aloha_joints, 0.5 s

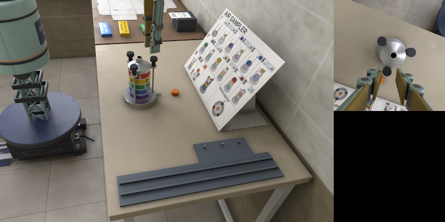R joints 46 39 95 0 47 -59, 592 -584 228, 0 0 -100, -23 97 0, 34. Torso joints 151. Base. Camera 430 -1360 632, 22 72 -66, 97 -23 7
[0.805, 0.675, 1.659, 0.002, 0.813, -1.034, 0.19, 0.151, 0.000, 0.000, 0.000]

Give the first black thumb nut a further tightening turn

[0.803, 0.721, 1.662, 0.003, 0.762, -1.387, 0.19, 0.151, 0.000, 0.000, 0.000]
